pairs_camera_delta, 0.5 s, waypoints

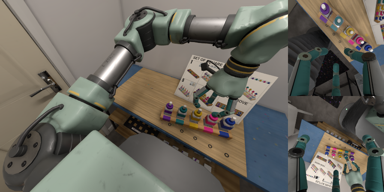R 327 80 89, 0 68 73, -84 -39 37, 142, tips 0 -82 147, 71 41 147, -71 41 147. L 239 38 358, 1 68 74, 65 -56 51, 49, tips 0 33 146, 28 -16 146, -28 -16 147. Base. Head 32 47. Camera 559, 0 -68 -73

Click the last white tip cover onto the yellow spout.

R: position x=+0 y=-1 z=+1 index index_x=+0 index_y=+0 index_z=+0 | L: position x=-20 y=+26 z=-7 rotation rx=+0.0 ry=+0.0 rz=+0.6 grip=-1 thumb thumb_x=+0 thumb_y=+0 thumb_z=+0 index index_x=+0 index_y=+0 index_z=+0 middle middle_x=+0 middle_y=+0 middle_z=+0 | base forward=+0 left=+0 turn_left=+0.1
